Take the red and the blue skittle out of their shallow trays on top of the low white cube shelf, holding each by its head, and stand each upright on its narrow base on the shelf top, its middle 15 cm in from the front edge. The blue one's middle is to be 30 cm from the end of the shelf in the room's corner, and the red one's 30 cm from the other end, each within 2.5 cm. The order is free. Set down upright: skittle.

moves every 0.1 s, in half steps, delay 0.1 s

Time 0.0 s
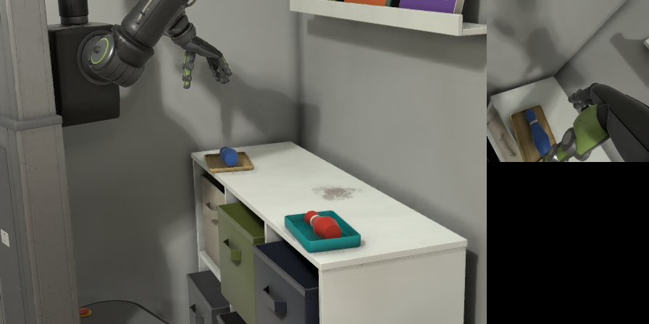C514 R474578767500600500580500560083t516498613i525600610m507602614r489602610l471598591e474505680

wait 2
Rr499492502l500498501
Rr498467499l501481506
Ri501500500r499447479l502457498
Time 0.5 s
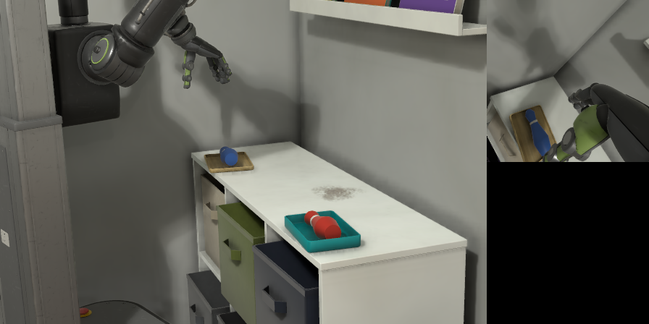C514 R474578767500600500580500560083t516498613i525600610m507602614r488596612l471595592e474505680

Rr500457457l503451476
Rr501480457l503469463
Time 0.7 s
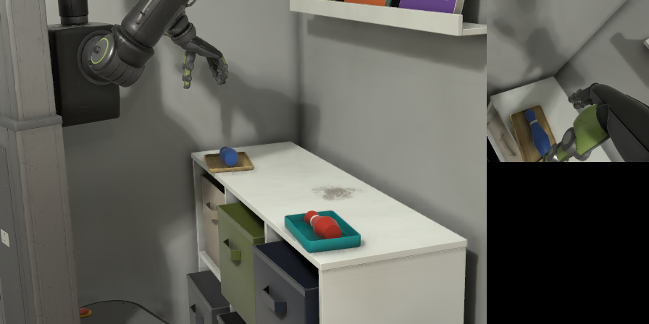C514 R474578767500600500580500560083t516498613i526600610m507602614r487555600l472564594e474505680

Rl501491472
Rl500500489
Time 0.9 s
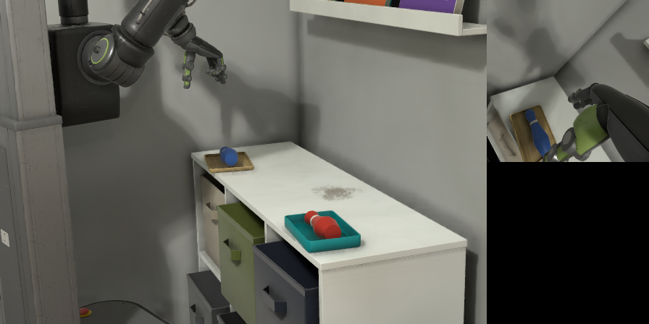C514 R474578767500600500580500560083t516498613i526600610m507602614r488546569l474544566e474505680

Rr500500497l500500495
R504504509500506500500t500506500i500495502m500494500
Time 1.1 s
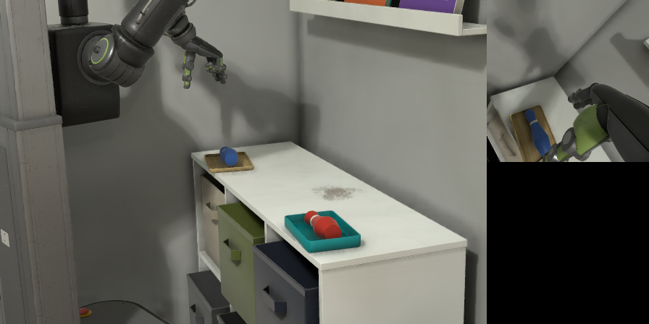C514 R474578767500600500580500560083t516498613i526600610m507602614r488546565l474544561e474505680

R513514519502516500500t500512500i500490503m500488500r500500499
R522536533504524501500t500511500i500490503m500488500
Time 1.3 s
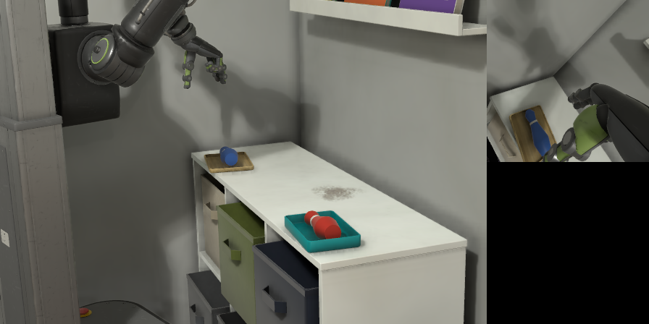C514 R474578768500600500581500559083t516499613i526599610m507601614r488546564l474544559e474505681

R530560543506530501500t500511500i500490502m500488500
R532580545505532503500t500511500i500489502m500488500
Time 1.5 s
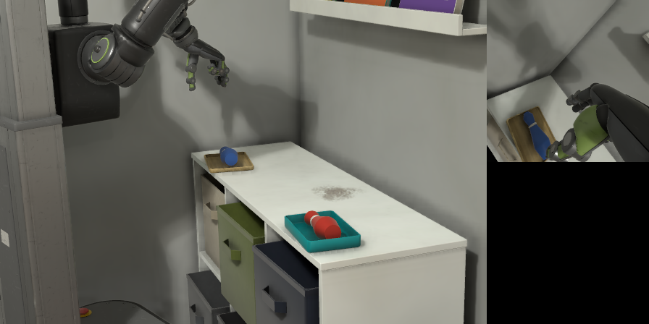C514 R477583772500600502587500549065t516509614i526590612m506590614r488546564l474544558e474506691

R530590543505530503500t500510500i500491501m500495500
R525594538506530501500t500502500i500497501m500495500
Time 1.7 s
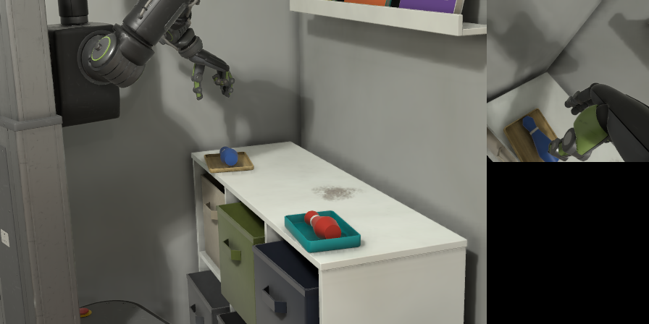C514 R480592777498600504592500539051t516516614i526584614m506583614r488546564l474544558e474509700

R522596533506530501500t500502500i500497500
R517588526506528501500t500500499i499500500m500499500
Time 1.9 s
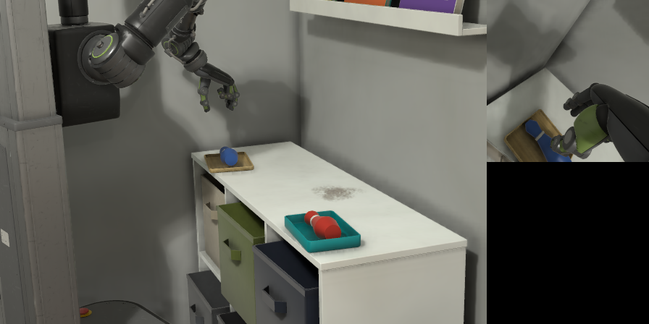C514 R483602781498600505596500529048t516518614i526582614m506581614r488546564l474544558e474514708

R511572516506524501500t501510498i499496500m500495499r500500499l500500499
R503546507504516499500t500502500i500501500m500499500r500501500l500500501
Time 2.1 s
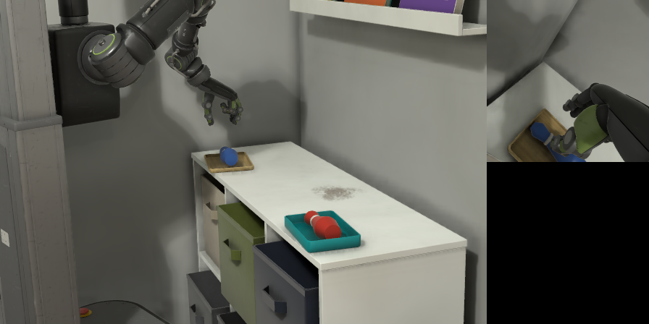C514 R485609783498600507598500522045t516518613i526579614m506580614r488546564l474544558e474517711

R500520502502508498500r500500501l500500501
Rr500500501
